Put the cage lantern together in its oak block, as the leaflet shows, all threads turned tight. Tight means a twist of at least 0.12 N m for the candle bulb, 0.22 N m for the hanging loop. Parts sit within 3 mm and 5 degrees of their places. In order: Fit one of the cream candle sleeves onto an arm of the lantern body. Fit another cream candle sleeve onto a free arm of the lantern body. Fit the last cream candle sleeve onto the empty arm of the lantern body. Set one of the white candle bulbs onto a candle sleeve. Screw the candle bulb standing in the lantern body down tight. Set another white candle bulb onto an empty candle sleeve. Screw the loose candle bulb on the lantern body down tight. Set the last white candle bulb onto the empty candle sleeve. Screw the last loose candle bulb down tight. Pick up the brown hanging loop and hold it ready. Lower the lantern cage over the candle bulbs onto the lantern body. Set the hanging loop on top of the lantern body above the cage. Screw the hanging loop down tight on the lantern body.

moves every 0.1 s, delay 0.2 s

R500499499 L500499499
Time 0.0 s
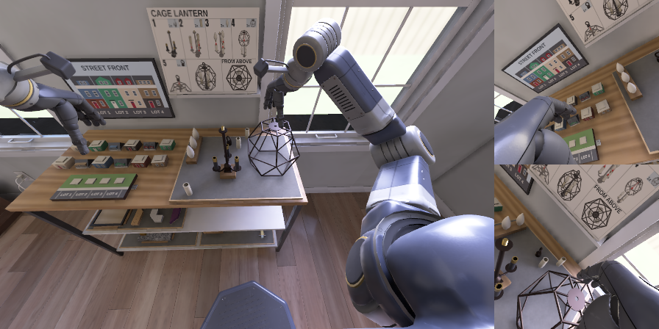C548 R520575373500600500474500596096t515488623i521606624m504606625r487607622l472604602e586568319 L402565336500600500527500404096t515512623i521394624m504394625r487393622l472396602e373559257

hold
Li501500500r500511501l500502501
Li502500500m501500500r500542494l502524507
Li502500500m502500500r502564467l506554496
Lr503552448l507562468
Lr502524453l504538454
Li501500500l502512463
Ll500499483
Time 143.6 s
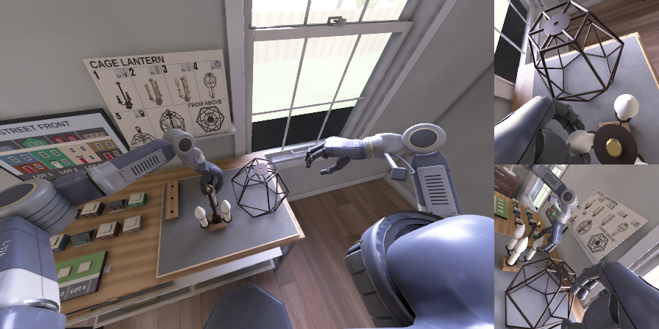C548 R554601338469594514414465538036t515521624i523572625m506572625r490540566l479539559e606606262 L463636340475593473415465460028t515475624i524432625m507432625r491459557l479459552e401575291

L500500495500553499500e523497514
L500500495500548500500r500498499
L499499496500539500500i498508498m499506498r500499500
L499499497500525500500t500492498i499504499m500503499
L499500498500511500500t500501500i501500500m501500500r500501500
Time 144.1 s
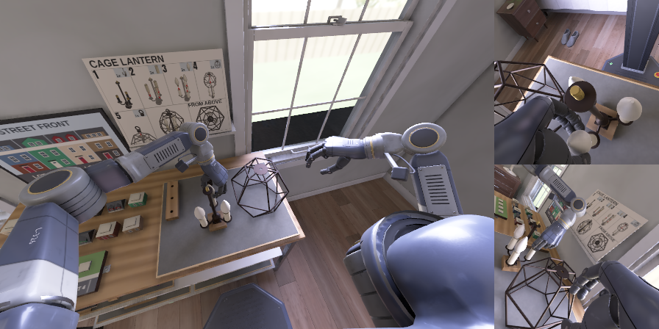C548 R553601338469594514414465538036t515521624i523572625m506572625r490540566l479539559e606606262 L463636339463593504417466545028t515475624i524432625m507432625r490458556l478459551e411574297

Lt500502500i501498500m501498500r500501500
Lt500502500i500497500m500497500
Lt500503500i500496500m500496500
Lt500504500i499495500m500496500r500501502l500501501
Lt501503500m500497500r500501504l500501503
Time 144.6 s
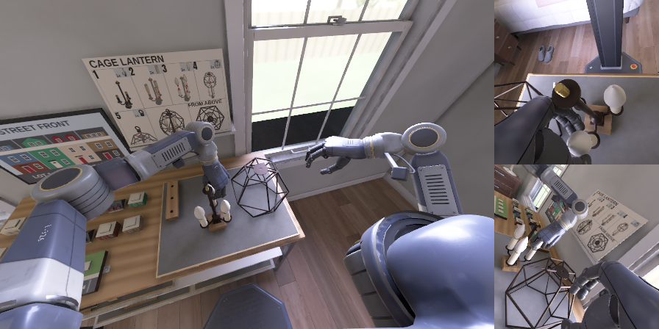C548 R553601338469594514414465538036t515521624i523572625m506572625r490540566l479539559e606606262 L463636340465593509426466558035t514479624i525429625m507429625r490459556l478459551e413574297

L499499499501499500500l500501503
L499499500501488500500r500500506l501501506
L499500501500475500500r500500505e492499496
L499500501500462500500t500499500r500500504l500500503
L499499502500452500500r500500502l500500502
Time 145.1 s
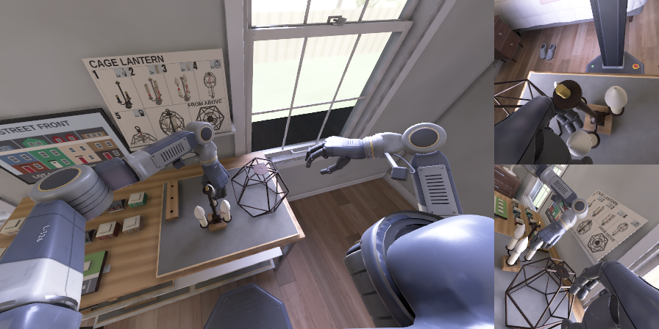C548 R553601338468594514414465538036t515521624i523572625m506572625r490540566l479539559e605606262 L463636340464593505419466547041t515481624i524425625m507426625r490460562l479460556e410574296

L498500502500448500500r500500502e478504486
L497500502501447500500
L497499501501447500500e478496486
L497499501500447500500
L496499500500447500500
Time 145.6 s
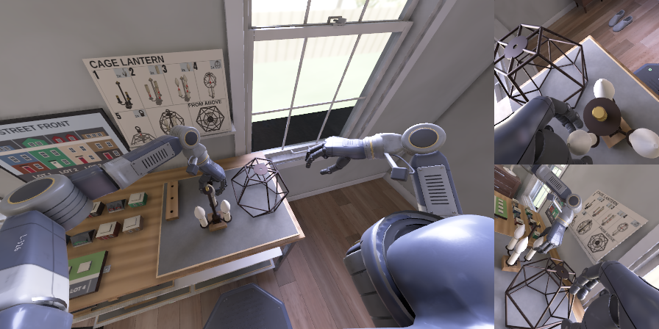C548 R553601338468594514414465538036t515521624i523572625m506572625r490540566l479539559e606606262 L463636340476593472417465456040t515480624i524425625m507426625r490460566l479461559e399574289

L496499499500447500500e486489490
L496499499500447500500
L496500498500447500500
L496500497500446500500e499491500
L497499497501446500500e505493505
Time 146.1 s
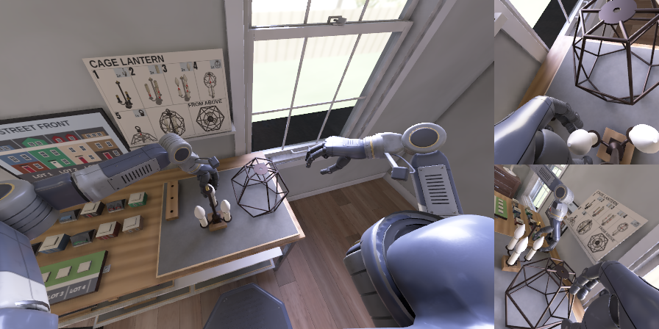C548 R554601338468594514414465538036t515521624i523572625m506572625r490540566l479539559e606606262 L462636340510593464491465407040t515480624i524425625m507426625r490460566l479461559e393570285

L497499497501447500500
L498500496500447500500e513500511
L498500496500446500500e516502513
L499499496500448500500t500497500i500503500m500503500e519505514
L500499496500455500500t500495500i500505500m500505500e517505512
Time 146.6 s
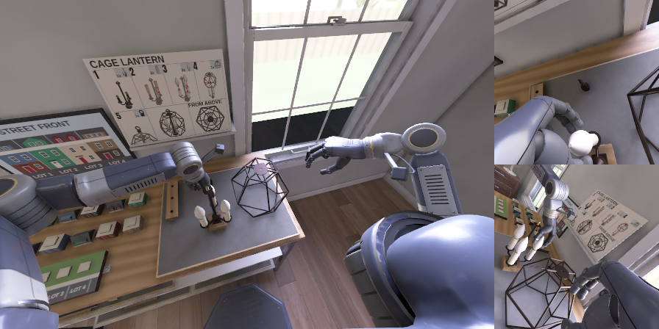C548 R553602338469594514414465538036t515521624i523572625m506572625r490540566l479539559e606606262 L461636340535593490574466442040t515480624i524425625m507426625r490460566l479461559e397569289

L500500496500464500500i500505500e515503510
L499500497500480500500t500501500i500505500m500504500e510504506
L499500499500495500500i500505500m500504500
L498500500500511500500t501494499i500502500m499502500
L499499501500526499500t501484497i499505498m499505498r500500497l500500498
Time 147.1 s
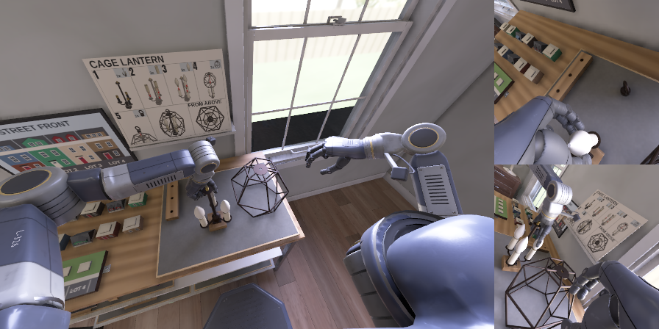C548 R553601338468594514414465538036t515521624i523572625m506572625r490540566l479539559e605606262 L461636340535593509593466487032t515478624i524431625m507431625r490460566l479461559e403571293

L500499502500539499500t502475494i498509497m499508497e486493491
L500500502500548500500t501476493i498511496m500509496r500500497l501500497
L500499502500552500500t501476493i499512497m500511496r500500497e483496487
L500499502500552499500i499513497r500500497l501499498
L501500502500552499500r500500497l500500498e490501491
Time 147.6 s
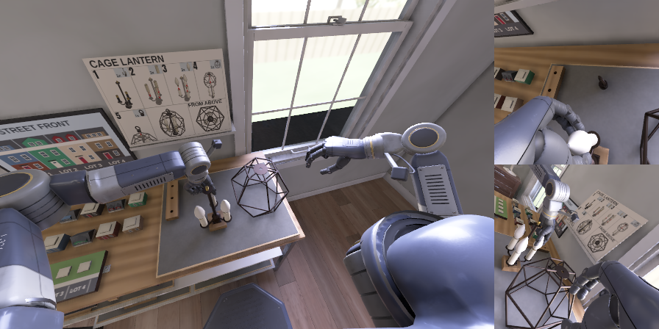C548 R553601338468594514414465538036t515521624i523572625m506572625r490540566l479539559e605606262 L462636340533593486567466434028t516475624i523432625m506433625r490460563l479461557e396568288

L502499501500553500500t500476493i498512497r500500497l500500498
L503499500501553500500e498504498
L504500500500553499500t500477493r500499497l500499498
L503499499500553499500
L503499498500553499500e511509508
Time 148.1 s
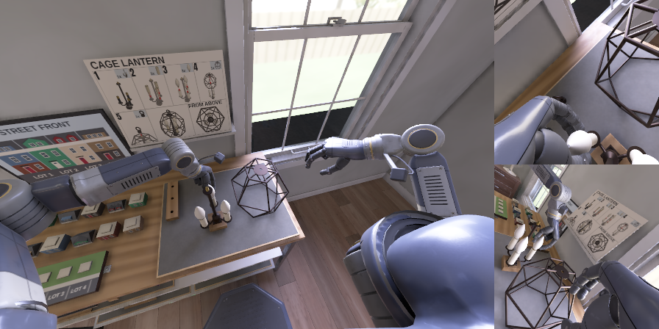C548 R554601338469594514414465538036t515521624i523572625m506572625r490540566l479539559e606606262 L462636341507593464482465408027t515475624i524433625m506433625r490460559l479460554e393570285

L502499497500553500500t500478494i499511497m500510497r499499499l500499498
L502499497500554500500t500479494
L502499496500554500500e522505515
L501500496500553500500i498510497m500510497r500499499e522500514
L501499495500553500500t501480494m500509497e524498515
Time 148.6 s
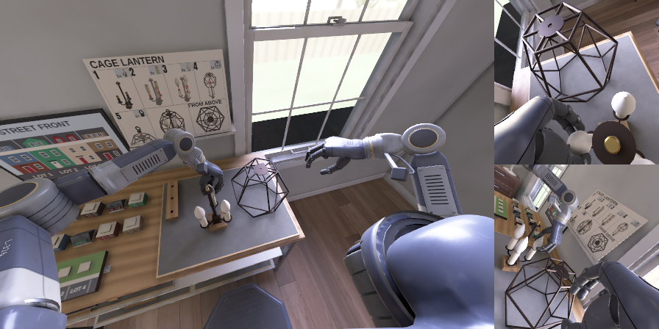C548 R553602338469594514414465538036t515521624i523572625m506572625r490540566l479539559e605606262 L463636340471593477410465474028t515475624i524433625m506433625r490458557l478459551e402575291

L500499495500552500500e523498513
L499499496500545500500e519497510
L499499496500535500500t500484496i499508498m500508498r500499500e515497508
L499499497500521500500t500494499i500503499m500503499e509497505
L499499498500509500500t500501500i500499500m500499500r500501500
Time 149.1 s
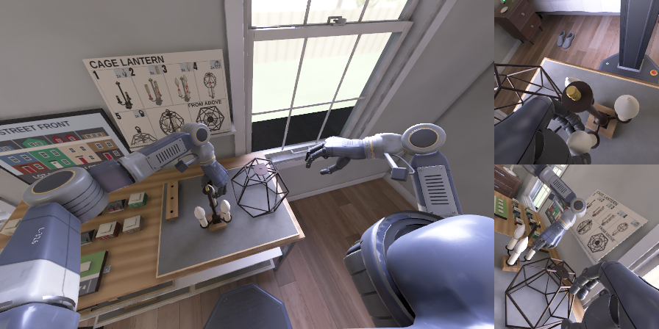C548 R553602338469594514414465538036t515521624i523572625m506572625r490540566l479539559e605606262 L463637340463593505419466548028t515475624i524433625m506432625r490458556l478458551e412574297

Lt500502500i500498500m500498500r500501500
Lt500503500i500497500m500497500
Lt500504500i500496500m500496500
Li500495500m500495500r500502502l501502502
Lm500497500r500501506l500502505
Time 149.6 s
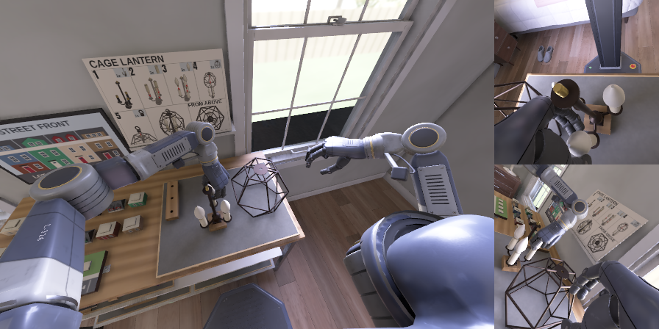C548 R553601338469594514414465538036t515521624i523572625m506572625r490540566l479539559e606606262 L463636340464593509426466558037t515480625i524428625m506428625r490458556l478459551e413573297

L499500499500496500500r500500505l500501504
L500500500501484500500r500500504l500499504
L499500501501471500500l501500504
L498500501501459500500r500500502l501501504e483501491
L498500502501451499500t500499500r500500502
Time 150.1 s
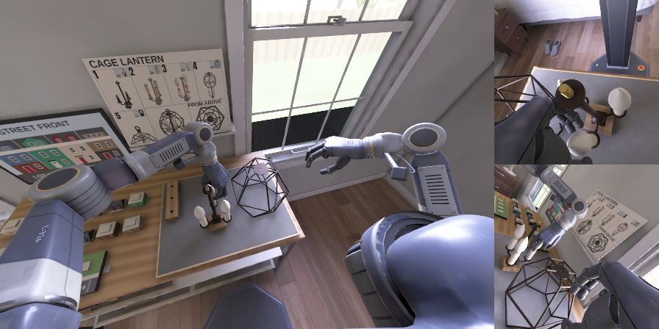C548 R553601338468594514414465538036t515521624i523572625m506572625r490540566l479539559e605606262 L463636340463593501415465539041t515481625i524426625m506426625r490459562l478460557e410574296

L498499502500448499500r500500502
L498499501500447499500r500500502e479498487
L498499501500447500500r500500502
L497500500500447500500
L496500500500447500500e484494488
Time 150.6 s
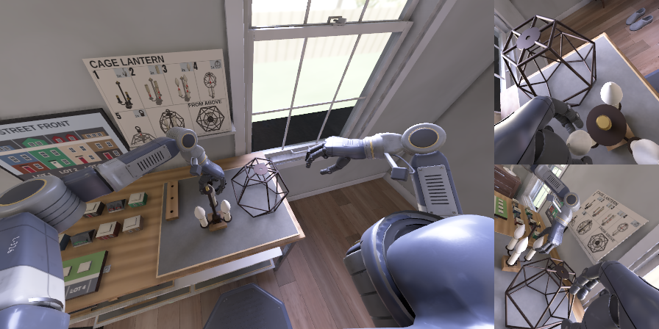C548 R553601338468594514414465538036t515521624i523572625m506572625r490540566l479539559e606606262 L463637340481593469424466444040t515481625i524426625m506426625r490460566l479461559e398574289

L495499500500447500500e487487491
L496499499500447500500
L496499498500447500500
L497499497501446499500e502492502
L497500497500446499500
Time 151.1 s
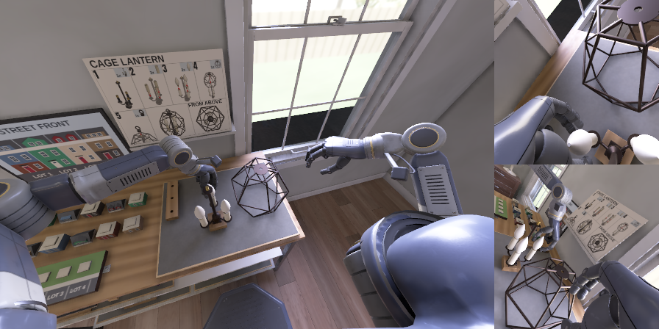C548 R554601338468594514414465538036t515521624i523572625m506572625r490540566l479539559e606606262 L462636340515593467505466406040t515480625i524426625m506426625r490460566l479461559e392569285

L497500496500447500500e510498509
L498500496500447500500e514501512
L498499496500446500500e516502513
L499499495500448500500t500494500i499505500m500505500e519505514
L500499496500457500500e516506511
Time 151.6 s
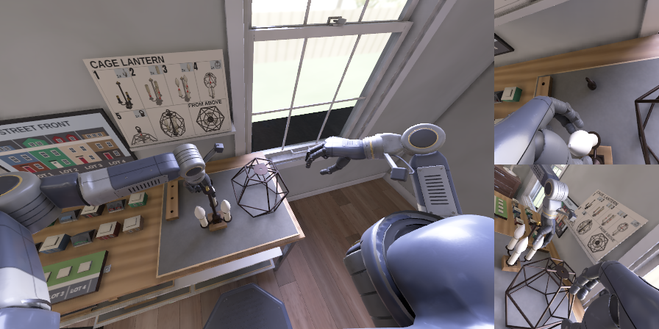C548 R553602338469594514414465538036t515521624i523572625m506572625r490540566l479539559e606606262 L462637340536593492577466446040t515480625i524426625m506426625r490460566l479461559e398568289

L500500497500468500500i500505500m500505500e514505509
L499500498500482500500t501501500i500505500m500505500
L499500499500498500500t501493498i500502499m500502499
L499500500500515499500t502482495i499507498m500506497r500500497l500499498
L499500501500530499500t503471491i499510497m500510496l500500497
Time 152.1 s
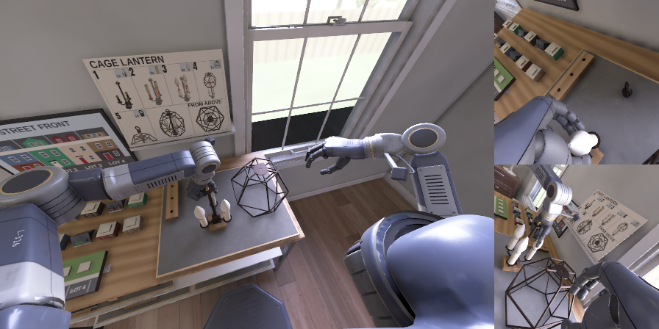C548 R553601338468594514414465538036t515521624i523572625m506572625r490540566l479539559e605606262 L462637340535593508593466484030t514477624i524432625m506432625r490460566l479461559e403570293

L499499502500543500500t503471491i498512497m500512496e485492490
L499499503500551500500i498513497r500500497l501500498
L501499503500554500500l501499498e483496487
L502499502500555500500r500500497l501499498
L502500501501554500500t502474491r500500497l500500498e491500492
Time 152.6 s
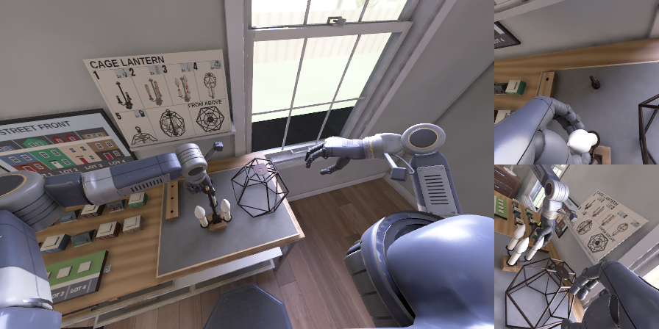C548 R553602338469594514414465538036t515521624i523572625m506572625r490540566l479539559e606606262 L462637340531593481556466425027t515474624i524432625m506432625r490460562l479460556e395568287

L503500501501553500500t502477492i499512496m500511496l500500498
L503500500500553500500t502478493i499511497m500510496r500499497l500500498
L503500499500553500500l500499498e503509502
L503499499500553500500
L504499498500553500500t502477493r499499498l500499499
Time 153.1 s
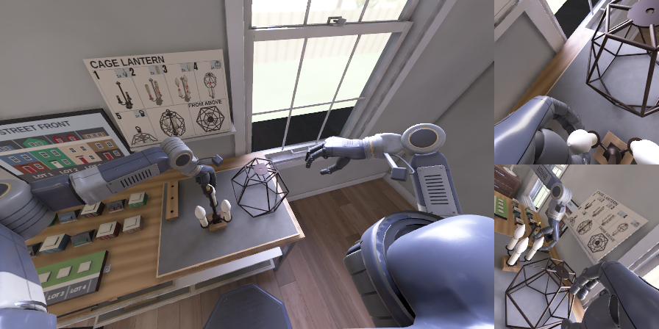C548 R554601338469594514414465538036t515521624i523572625m506572625r490540566l479539559e606606262 L462637341501593464467466412027t515474624i524432625m506432624r491459558l479460552e393570285

L503500497500554500500l500499499e517509512
L503499496500555500500
L502499495500548500500
L501499496500539500500e516501510
L500500497500524500500t496476492m500508497r500499500e511499507
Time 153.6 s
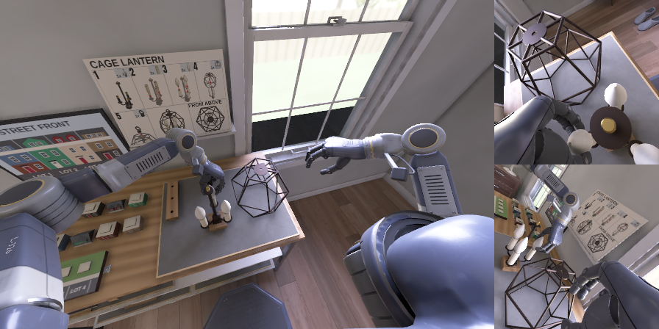C548 R554602338469594514414465538036t515521624i523572625m506572625r490540566l479539559e606606262 L463637340470593478409466477027t518475624i524432625m506433624r490458556l478458551e402575291

hold
L499500498500502500500
Lt493476492i499512497
Lt496480494i499510497m500507498
L499499498500499501500t497491498i500504499m500503499
L499499498500498501500t500501500i500499500m500499500
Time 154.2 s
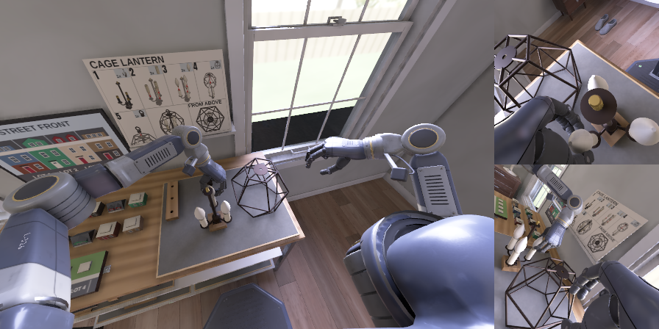C548 R553602338469594514414465538036t515521624i523572625m506572625r490540566l479539559e605606262 L463637340467593485406466496027t520475624i524431625m506434624r490457556l478458551e404575293

Lt500502500i500498500m500498500
L499499498500501500500t500503500i500497500m500497500
L499490498500502500500t500504500i500496500m500496500
L499478498500502500500t500502500i500498500
L499468499t498504500i500498500m500496500r500501504l501502502e500482503
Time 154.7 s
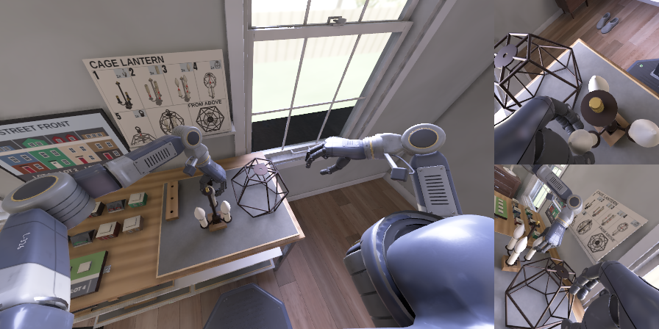C548 R553602338468594514414465538036t515521624i523572625m506572625r490540566l479539559e605606262 L463636340467593485406466495033t520478624i524428625m506430625r490457556l478458551e404574293

L499463501t496503500l501502506e500479502
L496468508501496499500t496502500r500503504l500501504e502484503
L493479518501491497500i500499501r500501505l500501503e502491501
L488495531503480495500t498500500r500501505l500500502
L484510540505469493500i500499500
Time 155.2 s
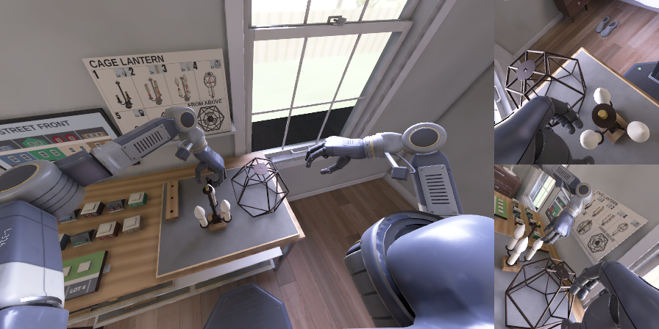C548 R553601338468594514414465538036t515521624i523572625m506572625r490540566l479539559e605606262 L461619344469594484406468490041t516482624i524425625m506425625r490460561l478460556e404566294

L481524543508463492500l500500502
L482532541510460493500r500500501e489519491
L484538537512458494500r500500501l500500502e489517491
L486542533513458496500e492517491
L489546526512461498500l501500501e498517494
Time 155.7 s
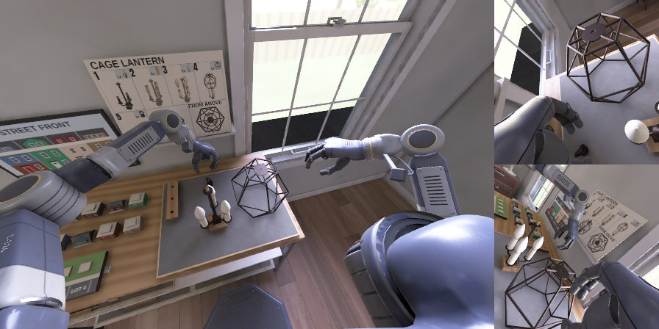C548 R554601338469594514414465538036t515521624i523572625m506572625r490540566l479539559e606606262 L455630365491598484426482435042t515482625i524425625m506425625r490460565l478461558e400574290

L492549520511465499500e505517499
L496542512509476499500e509514504
L499531505505488500500
L500518501
L500507498501499500500
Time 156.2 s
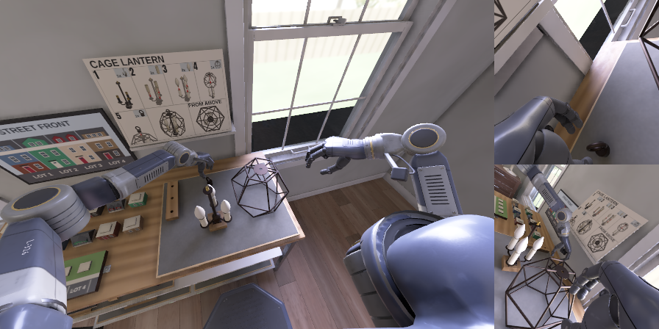C548 R553601338469594514414465538036t515521624i523572625m506572625r490540566l479539559e606606262 L450655377500600499477499403042t515482624i524424625m506425625r490460566l479461559e402581289

hold
hold
hold
hold
hold
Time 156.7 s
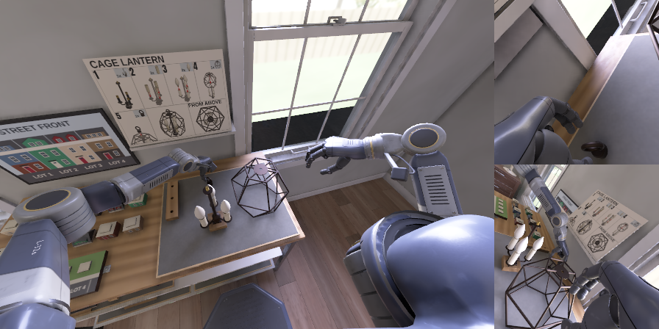C548 R553601338469594514414465538036t515521624i523572625m506572625r490540566l479539559e606606262 L451657377500600500478500403042t515482625i524424625m506425625r490460566l479461559e402582289

L501499499
hold
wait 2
L498509498t500499500m501499501
L498520498t500494499i500502500m500502500r500500499
L498528498t500497500i500503500r500500501
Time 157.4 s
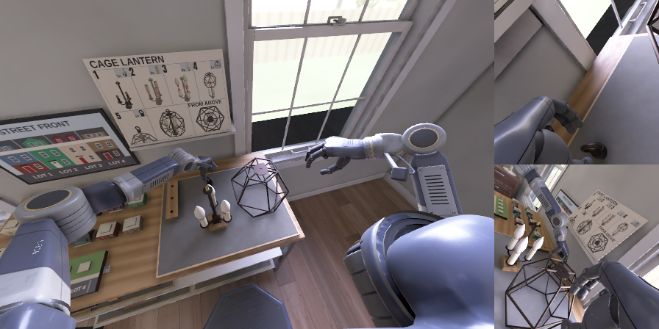C548 R553601338468594514414465538036t515521624i523572625m506572625r490540566l479539559e606606262 L451660377500600500478500403042t515481624i524424625m506425625r490460566l479461559e403583289

L499529499t500496500i500502500r500500499
L499525498t500492498i500504499m500504499r500499498l500500498e510512502
L499518498t500494500i500507500m500506500r500499500l500501500
L499509499t500490500i500511500m500511500r500500501l500500501
Lt500505501i500510501m500510501l500500501
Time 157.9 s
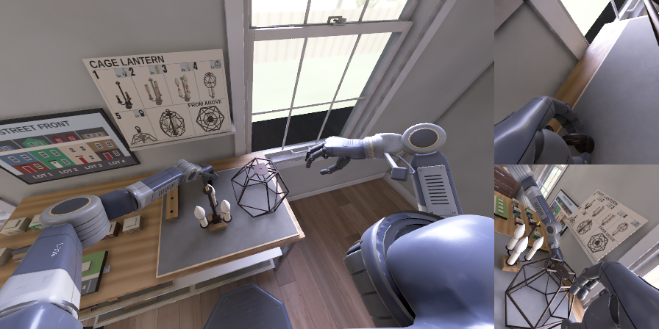C548 R553601338469594514414465538036t515521624i523572625m506572625r490540566l479539559e606606262 L450673377499600500478500403026t515473624i524431625m506431625r490459565l479461559e407590289

Li500508500m500510500
L500500498t501494498i499501499m500498499r500500499
Lt501485497i499502498m500499498r500500497l501500497
hold
R498500499t500495500i500504500m500505500 Lt501491499i499504499m500503499r500500497
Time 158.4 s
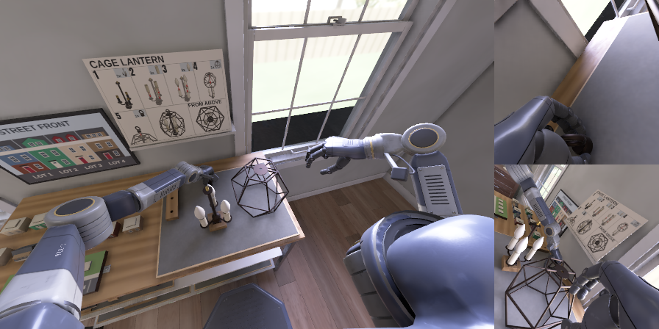C548 R553601338469594514414465538036t515521624i523572625m506572625r490540566l479539559e606606262 L450673377500600500478500403021t515473624i524436625m506437624r490460565l479461559e407591289

R492501501500499500500t500487500i500513500m500513500 Lt501492498i499506498m500505498r500500497l501500497
R485503503499498499500t500479500i500521500m500521500 Lt501491498i499507498
R478505506499495497500t500475500i500525500m500525500 Lt501490497i499508498m500505498r500500497
R473505508499491495500t500482500i500517500 L499497499m500505499r500500497l500500498
R468506509498487493500t500490500 L499487499l500500498
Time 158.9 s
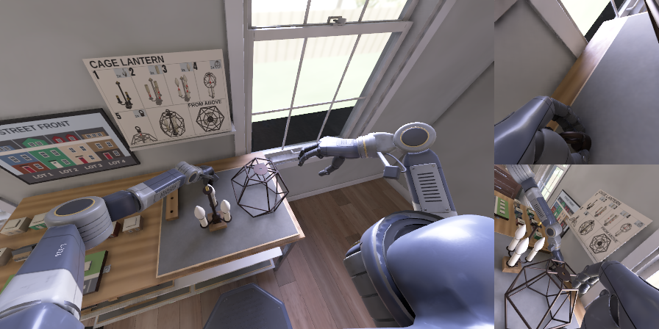C548 R548603340470595512412467535076t515502625i524593626m507593625r490540566l479539559e605605266 L450673377499600500478500403020t515471624i524435625m506437624r490460561l480461555e407591289

R465507510498483492500i500502500e499480544 L498475498
R463508510499482491500e494478548 L493468492r500499498l500499499
R463508509500482491500e488479548 L486465484t502488497m500505498l500499499
R463508509500482491500 L476460473501502499500t502487497i499508498m500506498
R463507509501482491500 L467456464503503499500t502485496i499509497m500507497r499499499l500499499e454478464
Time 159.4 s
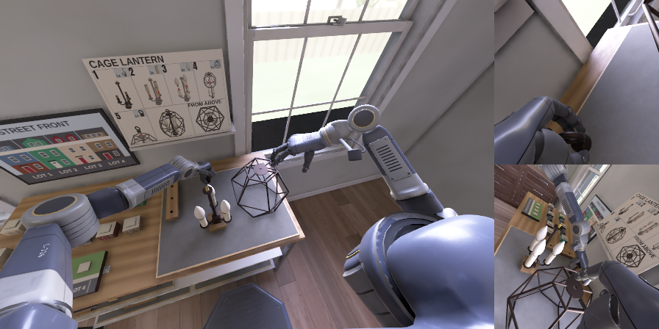C548 R530608346483598501402483507095t515492624i524601626m507602625r490540566l479539559e603595289 L447661374499600500478500403020t515472624i524436625m506437625r491459557l479460552e399584286

R464507508501482491500 L462456460504505499500t502484496i498510497e454476456
R466507507502484492500 L462456459504506498500r499499499l500499499e460477452
R471506507502489494500 L462456459505507498500r500499499e465478446
R477505506501493497500 L463457458505507498500e471480442
R484504504501496499500 L463458458505507498500e478485440
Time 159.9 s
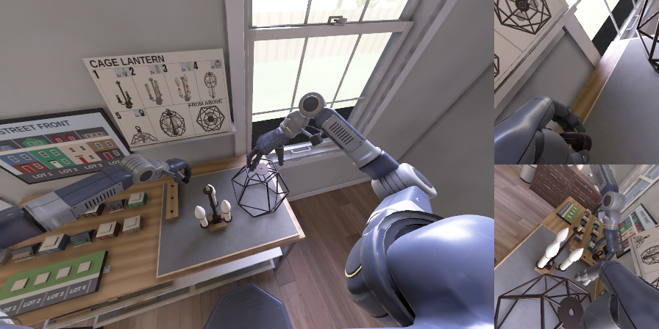C548 R511612351499600500403499476095t515492624i524601626m507602625r490540566l479539559e591586311 L426635352502600509468510406019t515471624i524436625m506438624r490458556l478459551e376572261

R490503502 L462457459505507497500
R495501500 L461457459505507497500
L461458459505507497500
L461459459505507497500e503510447
L461459459505507497500e506508453
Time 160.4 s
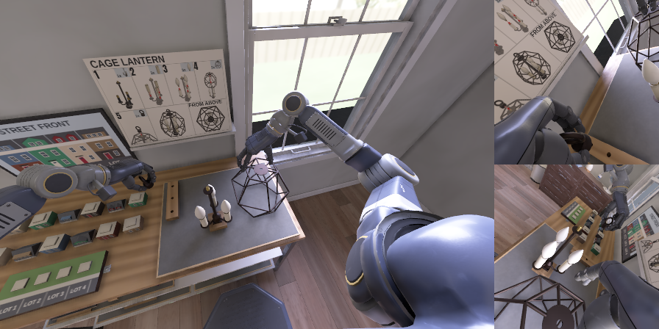C548 R507614353499600500403499474095t515492624i524601626m507602625r490540566l479539559e587586315 L405612331509598518457520412019t515471624i524436625m506438624r490458556l478459551e368570227

L461459459506507497500e509510460
L460459459505507497500e509508467
L459460458505506497500e508503475
L460461458504506497500e506499481
L461464460503505497500e505495485
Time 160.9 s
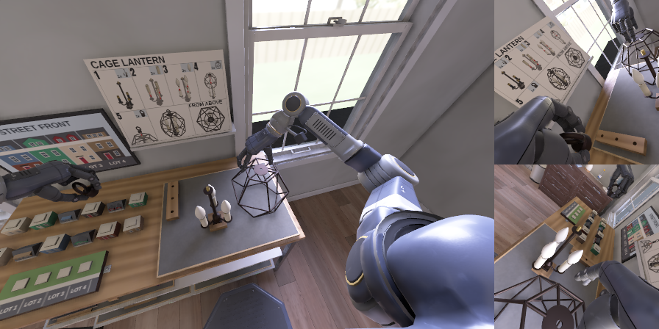C548 R507614353499600500403499474095t515492624i524601626m507602625r490540566l479539559e587586315 L386593311515596526449530419019t515472624i524436625m506438624r490458556l478459551e373573205

L464470463502503498500e504492488
L472482471e502495494
L482493481501501499500e501498497
R501500500 L491498491
L498498497500500500500
